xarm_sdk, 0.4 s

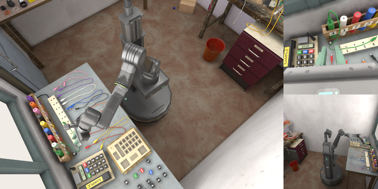R 251 -673 182, -4 -65 -76, -99 14 -8, 21. Base. Camera 617 -469 1155, -34 23 -91, 60 80 -2
arm.set_servo_cartesian([251.3, -673.5, 182.2, -174.3, -40.4, -102.0])
arm.set_gripper_position(164)
base.move(0.0, 0.0, 0.0)

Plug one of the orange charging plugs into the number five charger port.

arm.set_servo_cartesian([217.5, -603.4, 166.1, -152.2, -20.5, -132.9])
